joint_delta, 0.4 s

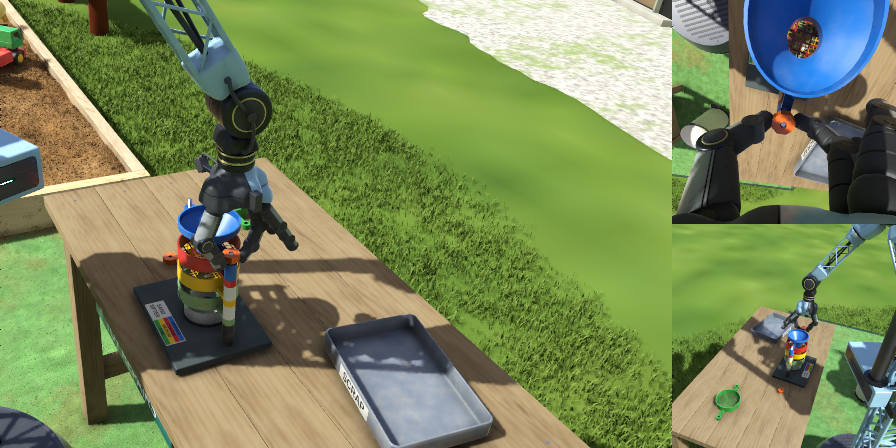R joints -20 33 25 119 -25 33 -13, 486 362 980, 0 0 -100, 26 97 0, 24, tips 0 -26 175, 30 111 168, 0 21 177, -30 110 169. Torso joints 583. Base. Camera 1096 -392 1652, -41 75 -52, 83 54 12

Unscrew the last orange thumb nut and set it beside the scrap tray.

R541510550501449511332503t500498500i500505496m500502500r500502499 B500500500
